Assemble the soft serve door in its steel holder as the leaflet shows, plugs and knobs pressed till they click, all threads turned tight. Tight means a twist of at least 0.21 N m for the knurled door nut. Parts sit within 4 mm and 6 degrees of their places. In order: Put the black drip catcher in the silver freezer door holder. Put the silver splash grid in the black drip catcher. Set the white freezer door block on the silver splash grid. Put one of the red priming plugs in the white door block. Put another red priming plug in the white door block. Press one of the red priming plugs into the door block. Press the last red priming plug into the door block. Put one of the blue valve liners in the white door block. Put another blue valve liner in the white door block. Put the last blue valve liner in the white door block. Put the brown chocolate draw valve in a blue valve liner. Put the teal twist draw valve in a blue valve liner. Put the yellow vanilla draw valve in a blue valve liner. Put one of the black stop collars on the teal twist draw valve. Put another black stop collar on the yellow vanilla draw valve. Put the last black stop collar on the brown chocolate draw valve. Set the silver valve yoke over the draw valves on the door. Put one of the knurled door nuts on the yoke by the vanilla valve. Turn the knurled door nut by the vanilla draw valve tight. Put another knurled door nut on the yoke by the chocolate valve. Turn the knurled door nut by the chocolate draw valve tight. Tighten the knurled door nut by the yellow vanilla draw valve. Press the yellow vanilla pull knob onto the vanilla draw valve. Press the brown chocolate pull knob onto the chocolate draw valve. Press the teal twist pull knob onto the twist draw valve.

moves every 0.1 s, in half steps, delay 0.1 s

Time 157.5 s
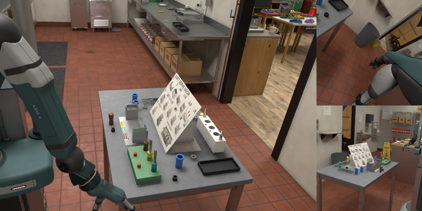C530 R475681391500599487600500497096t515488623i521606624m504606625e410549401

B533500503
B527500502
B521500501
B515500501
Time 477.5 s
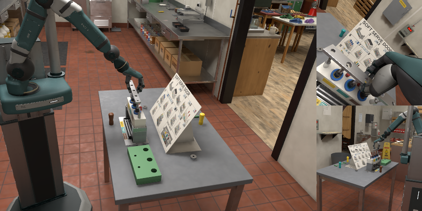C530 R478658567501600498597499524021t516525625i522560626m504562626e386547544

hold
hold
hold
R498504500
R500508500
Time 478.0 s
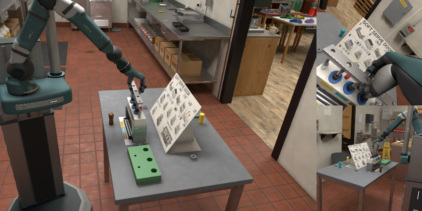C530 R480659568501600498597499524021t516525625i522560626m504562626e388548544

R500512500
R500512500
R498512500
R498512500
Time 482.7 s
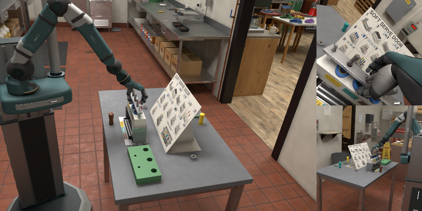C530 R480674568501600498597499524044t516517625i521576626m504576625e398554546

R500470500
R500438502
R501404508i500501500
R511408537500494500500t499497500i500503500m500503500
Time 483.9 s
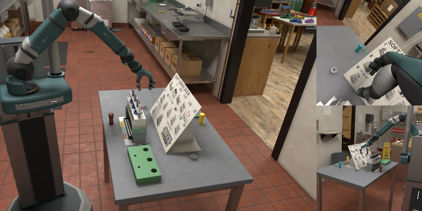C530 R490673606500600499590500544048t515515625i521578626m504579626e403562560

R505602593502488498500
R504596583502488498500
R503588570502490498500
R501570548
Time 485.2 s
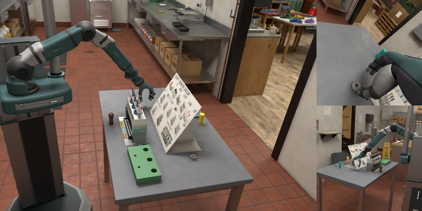C530 R492703630500600500585500553048t515515625i521578626m504579626e416589578

R498554500t501509498i500495499m500497499
R498552500t500503500i500498500m500499500
R500538500t500498500m500499500
R500522500i500501500
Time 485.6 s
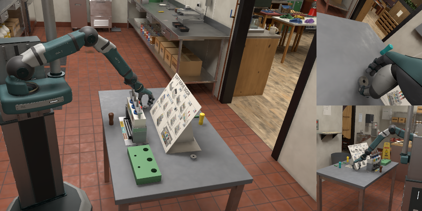C530 R491713629500600500585500553038t515522624i521574625m504576625e419596579

Rt500498500
hold
Ri500499500m500499500
R500502498t500504500i500496500m500495500
hold
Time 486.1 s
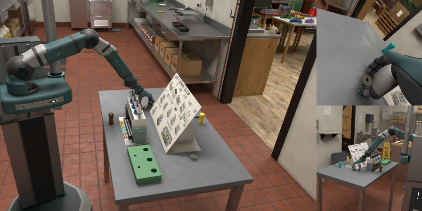C530 R491715630500600501585500553042t515518624i521575625m504575625e419598579

Rt500504500i500496500m500495500
Rt500504500i500496500m500495500
Ri500496500m500495500
Rt500503500i500496500m500495500
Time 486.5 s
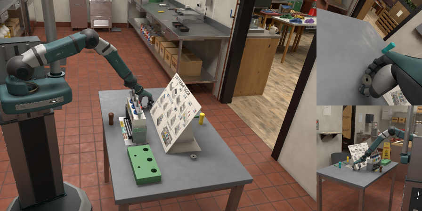C530 R492716629500600500585500553032t515523624i521570625m504569625e419598579

Rt500504500i500496500m500495500
Ri500496500m500495500
Rt500501500i499500500m500499500
Rt500504499i500498499m500499499
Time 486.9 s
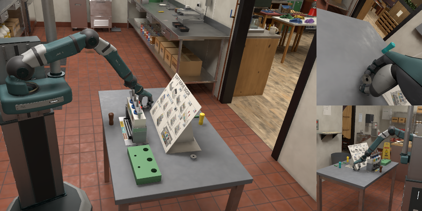C530 R492715629500600501585500553025t515525625i521566625m504564626e419598579

Rt500509498i500496499m500498499
Rt501510497i500494498m500497498
hold
Rt501510498i499493499m500495499
hold
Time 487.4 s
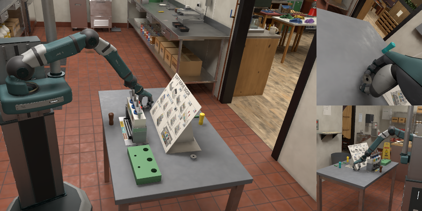C530 R492716629500600500585500553023t515527624i521565625m504564625e419598579

hold
hold
R498498500
R498482500
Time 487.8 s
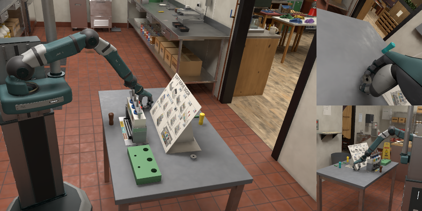C530 R492715629500600501585500553023t516526624i521565626m504563626e419598579

R500458500
R500422498
R496392494
R486378477500502500500
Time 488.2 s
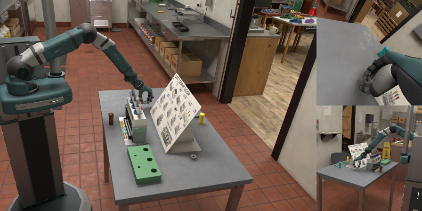C530 R491703629501600501585499553023t516526624i521565626m504563626e417591578

R475380458500504500500
R465394435500506500500
R456408419500508502500t499510498i500494498
R449418408500510502500
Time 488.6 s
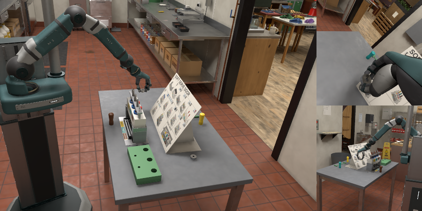C530 R486680619501600501587498550023t516526624i521565626m504563626e407570570

R447426406500512502500
R450438410500512502500
R457452423500510502500
R472474444498508502500
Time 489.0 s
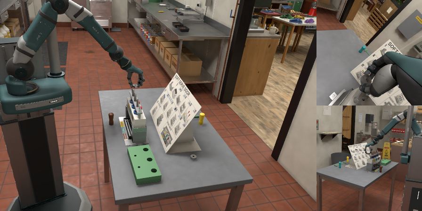C530 R475665600501600501591498542023t514526624i521564625m504563626e394554557

R485494465
R495504484
R498504494
hold
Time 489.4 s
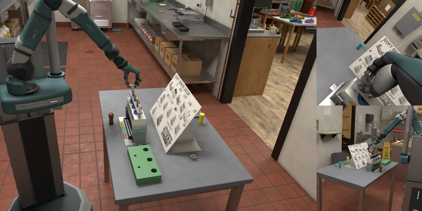C530 R472663594501600501592499540023t514526624i521564625m504563626e388550553

hold
Rt502511497m500496498
R500506500498498500500
R500510500496494500500
R500512500496494500500
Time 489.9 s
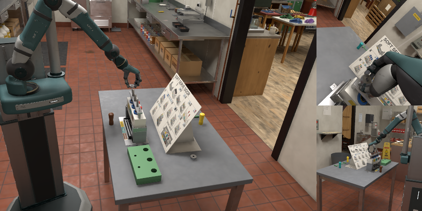C530 R472663594501600500591500541023t515526624i521565625m504563625e389550553

R500514500
R498514500
R498512498
R498514498t500509498
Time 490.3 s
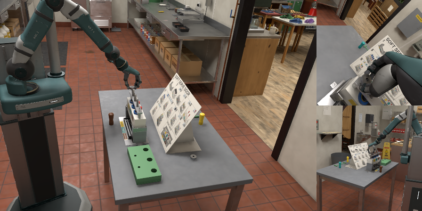C530 R472665594501600498590500543023t515527624i521565625m504563625e390551554

R498516500
R498514500
R498512500
R498508500
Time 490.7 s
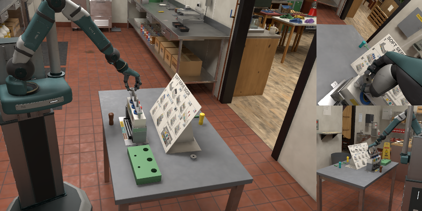C530 R472668594501600498590500543023t515527624i521565625m504564625e392552554

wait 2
R498506498500500500500t501508499i500496499
Rt500498501i499507502m501492494
Rt500486503i497522503m501481477
Rt499472501i496533500m502479460
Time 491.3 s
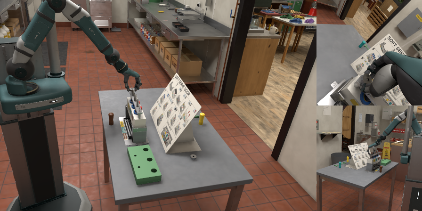C530 R472669594501600498590499543024t515526624i521566626m504563625e392552555

Rt499470499i495529497m501485457
Rt501479497i498517496m501492469
Rt502488497i498509497m501496476
Rt501492498
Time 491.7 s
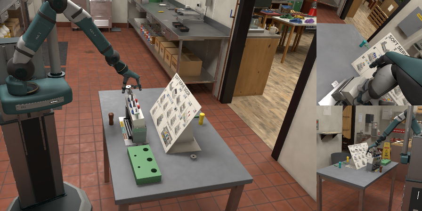C530 R472669594501600498590500543064t514494625i516601625m506544582e392553555

Rt500496499
hold
R498502500
hold
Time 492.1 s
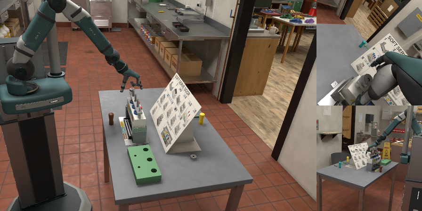C530 R472669594501600498590500543072t515487623i515606624m506543574e392552555

hold
hold
hold
hold
hold
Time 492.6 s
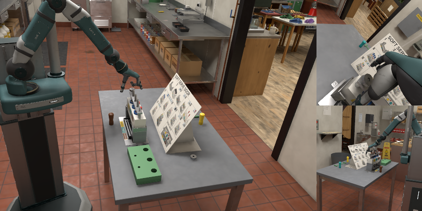C530 R472669594501600498590500543072t515488623i515606624m506543574e392552555

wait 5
R504500496502504500500t500511502i500490502
R509498493504508500500t500517502i500482502
R508500495504506500500t500515501
Rt500510500i500489500
Rt500510500i500489500
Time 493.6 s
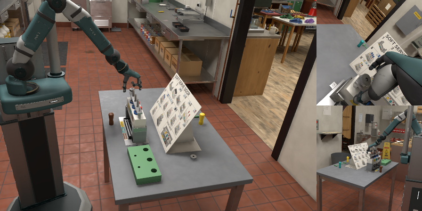C530 R473669593501600500592499539049t515503625i515590626m506543574e392552554

Rt500512500i500489500
Rt500511500i500496500
Rt500502500i500496500
Rt500502500
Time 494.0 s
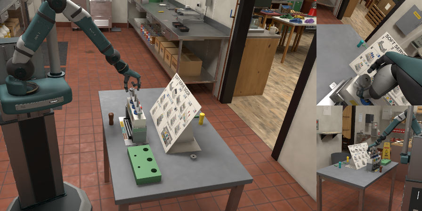C530 R473669593501600500592499539031t515515625i515578626m506543574e393553554

Rt500499500i500498500
Rt500505499i500494499m500500499
Ri500494500m500500501
Rt500505500i500495500m500500501
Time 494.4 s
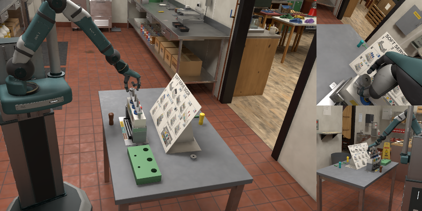C530 R473669593501600500592499539025t515518624i515573625m506543573e393553554

Rt500504500i500496500
Rt500504500i500495500
Rt500504500i500495500
Rt500499500i500495500
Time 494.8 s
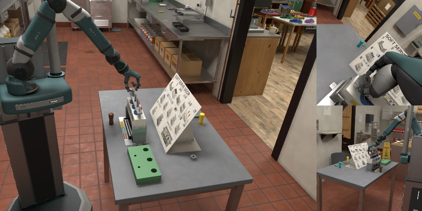C530 R473669593501600500592499539018t515522624i515568626m506543574e393553554

Ri500495500
Ri500495500
Rt500501500i500498500
Rt500506499i500496498m500500499
Rt500510498i501492497m500500497
Rt500512498i501489497
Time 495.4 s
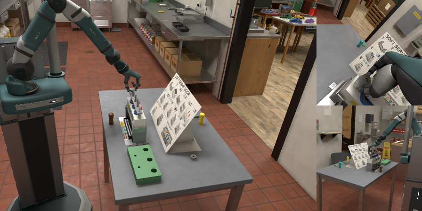C530 R473669593501600500592499539015t515523624i515563625m506543573e393553554

Rt501510498m500500497
Rt501510498m500500497
Ri502490497m500500497
Rm500500497
hold
Rm500500497
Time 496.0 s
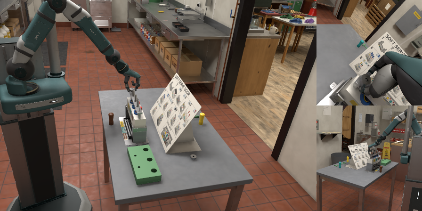C530 R473669593501600500592499539015t515523624i516562625m506544568e393553554

hold
Rm500500497
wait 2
Rt501505499i501495498m500500502
Rt500496500i500504500m500500503
Rt498495500i501504500m500500504
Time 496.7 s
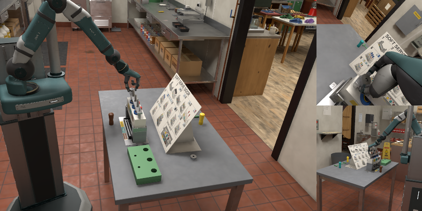C530 R473669593501600500592499539015t515523624i516563625m506543565e393553554

Rt493497500i507503500m500500503
Rt487502500i512498500m500500503
Rt486506500i514494500
Rt490508500i509493500m500500502
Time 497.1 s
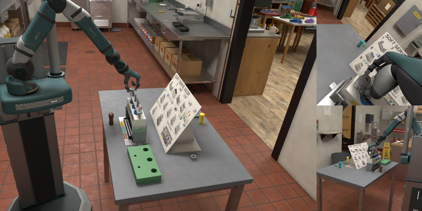C530 R473669593501600500592499539020t508520624i523566625m506543569e393553554

Rt498509500i501492499
Rt505511500i495489498
Rt509512499i493488497m500500501
Rt510507499i494490497
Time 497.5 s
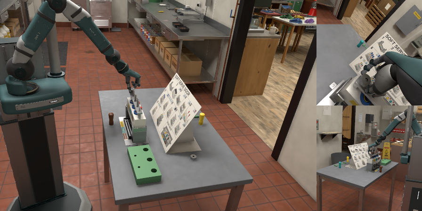C530 R473669593501600500592499539007t501529624i530558625m506543571e393553554

hold
Rt511506499i494491496
Rt511507499i493491496
Rt512508498i492491496m500500501
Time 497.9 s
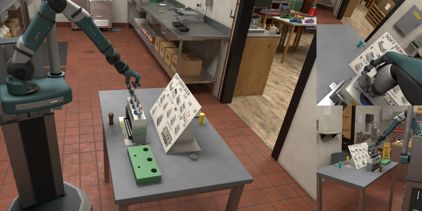C530 R473669593501600500592499539008t503528624i528558626m506543572e393553554

Rt513508498i493491496
Rt513510497i494490496
Ri495489496
Rt509512497
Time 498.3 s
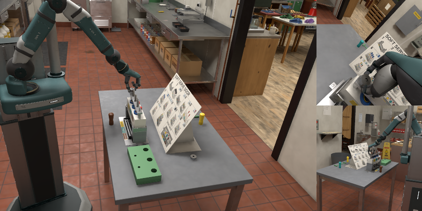C530 R473669593501600500592499539013t510525624i520562626m506543573e393553554

Rt505499500i498501500
Rt503496500i499504500
Rt502495500i500504500
Rt497497500i504502500
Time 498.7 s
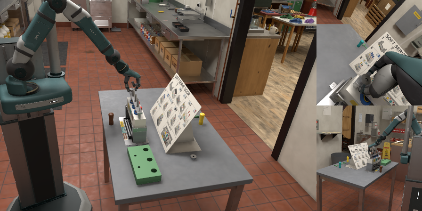C530 R473669593501600500592499539017t516522624i515565626m506543573e393553554

Rt489500500i510500500
Rt484505500i514496500
Rt485507500i513494500
Rt494508500i506492499
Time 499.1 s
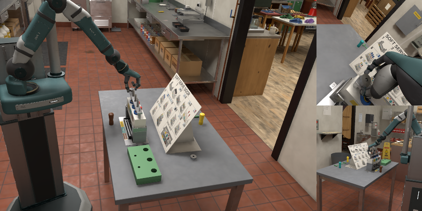C530 R473669593501600500592499539019t506521625i525565626m506543573e393553554

Rt503511499i498489498
Rt508513499i493487497
Rt510508499
Ri494491497
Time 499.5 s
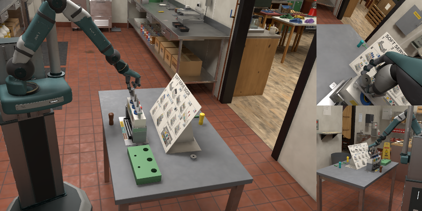C530 R473669593501600500592499539006t501530624i530557625m506543573e393553554

Rt510507499i494491496
Rt510507499i493491496
Rt511508498i492491496
Rt512508498i492491496
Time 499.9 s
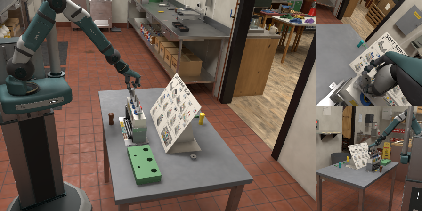C530 R473669593501600500592499539009t504528624i527559626m506543573e393553554

Rt512510498i493490496
Rt511511497i495489496
Rt510512497
Rt504500500i498500500
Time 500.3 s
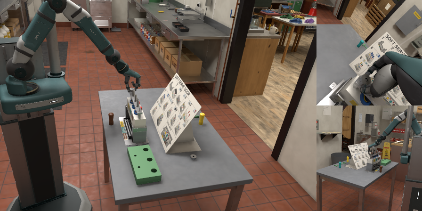C530 R473669593501600500592499539014t512524625i517562626m506543573e393553554

Rt502497500i499503500
Rt502496500i500505500
Rt499497499i502503499
Rt492499500i508501500
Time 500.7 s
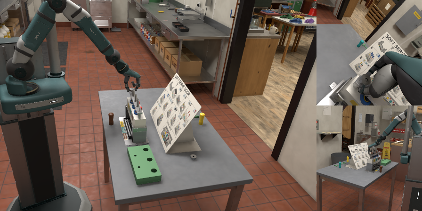C530 R473669593501600500592499539019t516521625i515565626m506543573e393553554

Rt485503500i513497500
Rt484507500i514494500
Rt491508500i509493500
Rt500510500i501491499
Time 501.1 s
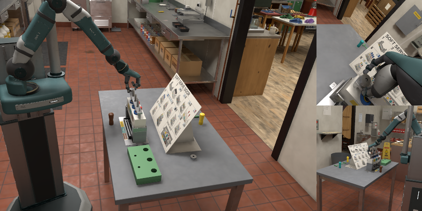C530 R473669593501600500592499539017t503522625i528564626m506543573e393553554

Rt507512499i495488497
Rt509512498i493488496
Rt509507499i493491497
Rt509506499
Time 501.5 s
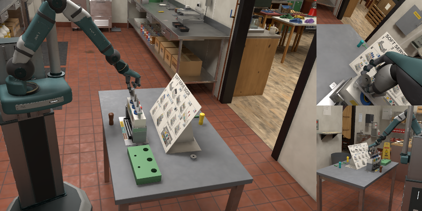C530 R473669593501600500592499539005t502530624i530557625m506543573e393553554

Rt510506499i493491496
Rt511507498i494491496
Rt512508498i493491496
Rt512509498i493491496
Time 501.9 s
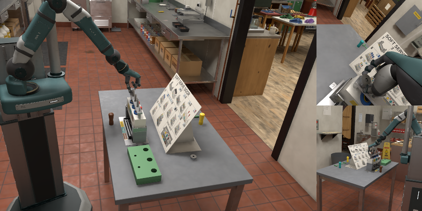C530 R473669593501600500592499539010t505527624i526560626m506543573e393553554

Rt511511497i493490496
Rt510512497
hold
Rt503499500i499502500
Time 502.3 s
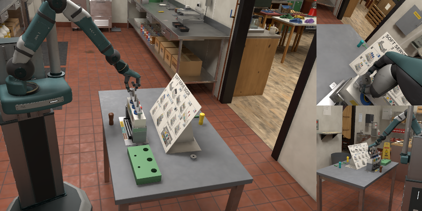C530 R473669593501600500592499539015t514524625i516562626m506543573e393553554

Rt502496500i499505500
Rt500496500
Rt494497500i505502500
R500502498t487501500i511499500
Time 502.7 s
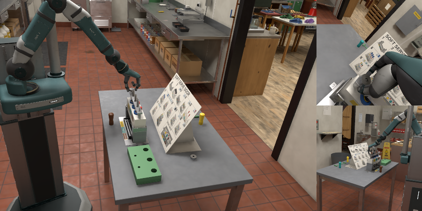C530 R473669593501600500592499539020t517520625i515566625m506543573e393553554

Rt484505500i515495500
Rt488508500i512493500
Rt496509499i504492499
Rt504511499i497489498
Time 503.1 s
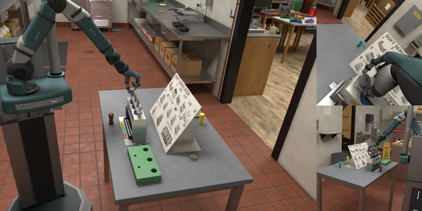C530 R473669593501600500592499539015t501523625i531562626m506543573e393553554

Rt508512499i493487497
Rt509507500i493490497
Rt509506500
Rt510506499i494491496
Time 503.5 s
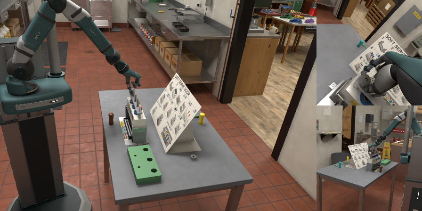C530 R473669593501600500592499539006t502530624i530558626m506543573e393553554

Rt510507498i493491496
Rt511508498i493491496
Rt512508498i493490496
Rt511510497i494489496
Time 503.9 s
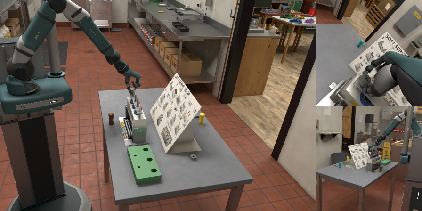C530 R473669593501600500592499539011t507526624i524561626m506543573e393553554

Rt511511497i495489496
hold
Rt503499500i497500500
Rt502496500i498503500
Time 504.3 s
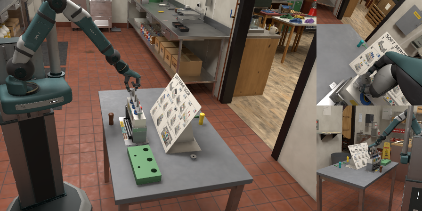C530 R473669593501600500592499539014t515524625i516563626m506543573e393553554

Rt502495500i499504500
Rt498497500i503503500
Rt490500500i509501500
Rt484504500i514496500
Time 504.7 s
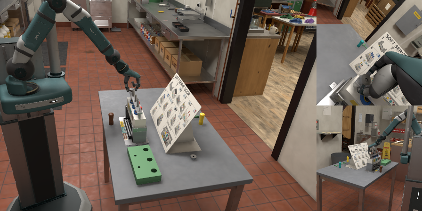C530 R473669593501600500592499539021t517519625i516566626m506543573e393553554

Rt485507499i514493499
Rt492508500i507492499
Rt501510499i499491498
Rt508512499i494489497
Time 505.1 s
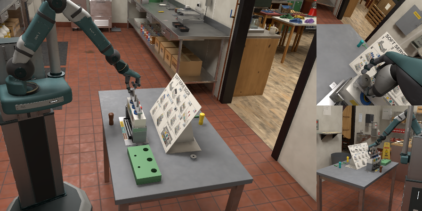C530 R473669593501600500592499539012t500525624i532560625m506543573e393553554

Rt509511499i493488497
Rt510506500i494490497
Ri494490497
Rt511506499i493491496
